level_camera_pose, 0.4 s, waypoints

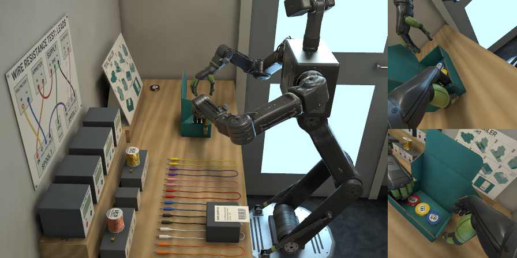R 47 933 1846, -1 97 -25, -98 -6 -18, 59, tips 15 9 124, 21 84 126, 4 83 126, -13 83 122, -27 86 109. L 53 1015 1631, -1 100 0, -9 0 -100, 3, tips 15 -35 124, 18 -53 125, 5 -54 124, -12 -54 121, -28 -53 109. Base. Camera 1051, 0 53 85, 100 0 0
R512733712499597475402494482059t500500500i500500500m500500500r500500500l500500500 L513754658499600500491500400003t500500500i500500500m500500500r500500500l500500500 B500500500

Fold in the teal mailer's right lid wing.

R511730724506587452402497482059 L513756657500600500492500400000t503471487i502515493m500507497r501503499l501502499
